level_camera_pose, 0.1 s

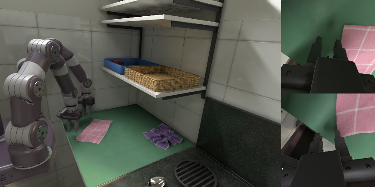R -349 524 830, 1 100 0, 100 -1 -10, 29. L -331 524 1034, 0 100 0, 96 0 -27, 28. Base. Camera 1415, 2 33 95, 100 -6 0
R413631457501600500600499490029 L417631509500600500596500473028 B500500500

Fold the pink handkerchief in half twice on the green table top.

R417630458500600500600500501029 L417630507499600500583500444028
